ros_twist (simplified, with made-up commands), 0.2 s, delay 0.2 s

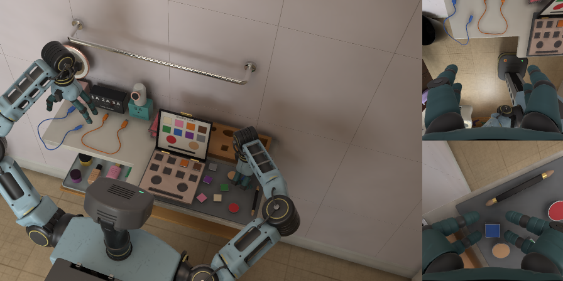R 523 -255 26, -8 -21 -97, -94 35 0, 35, tips 19 -26 110, 19 26 110, -19 26 110, -19 -25 110. L 393 309 321, 0 0 -100, 0 -100 0, 112, tips 19 66 131, 19 -66 131, -19 -66 131, -19 66 131. Base. Camera -403 -338 1525, 57 15 -81, 32 -94 6

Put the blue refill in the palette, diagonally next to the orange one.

right_twist: {linear: {x: 0.000, y: 0.001, z: -0.044}, angular: {x: 0.00, y: 0.00, z: 0.00}}
right_gripper: {position: 0.035}
right_thumb: {thumb_x: 0.000, thumb_y: 0.000, thumb_z: 0.000}
right_index: {index_x: 0.000, index_y: 0.000, index_z: 0.000}
right_middle: {middle_x: 0.000, middle_y: 0.000, middle_z: 0.000}
right_ring: {ring_x: 0.000, ring_y: 0.000, ring_z: 0.000}
left_twist: {linear: {x: 0.000, y: 0.000, z: 0.000}, angular: {x: 0.00, y: 0.00, z: 0.00}}
left_gripper: {position: 0.112}
left_thumb: {thumb_x: 0.000, thumb_y: 0.000, thumb_z: 0.000}
left_index: {index_x: 0.000, index_y: 0.000, index_z: 0.000}
left_middle: {middle_x: 0.000, middle_y: 0.000, middle_z: 0.000}
left_ring: {ring_x: 0.000, ring_y: 0.000, ring_z: 0.000}
cmd_vel: {linear: {x: 0.000, y: 0.000}, angular: {z: 0.00}}
